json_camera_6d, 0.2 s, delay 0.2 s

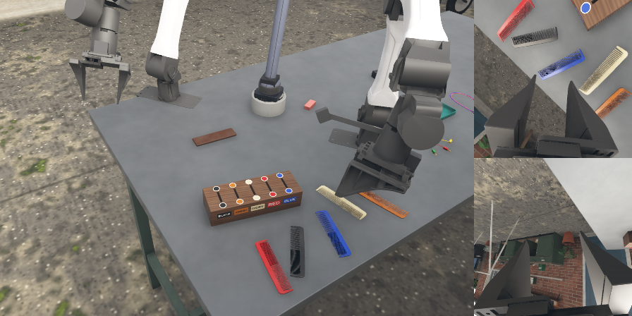R -327 -146 930, -11 99 3, 97 10 23, 75. L 199 54 725, -30 85 43, 44 -27 85, 48. Camera 612, 1 -77 -63
{"right": {"position": [-0.327, -0.146, 0.930], "rotation": [-0.229, -0.053, 0.972, 0.967, 0.099, 0.233], "gripper": 0.075}, "left": {"position": [0.199, 0.054, 0.725], "rotation": [-0.847, -0.441, 0.296, 0.442, -0.274, 0.854], "gripper": 0.048}}

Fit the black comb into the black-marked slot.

{"right": {"position": [-0.327, -0.146, 0.930], "rotation": [-0.229, -0.053, 0.972, 0.967, 0.099, 0.233], "gripper": 0.075}, "left": {"position": [0.148, 0.076, 0.715], "rotation": [-0.490, -0.506, 0.710, 0.854, -0.115, 0.507], "gripper": 0.048}}
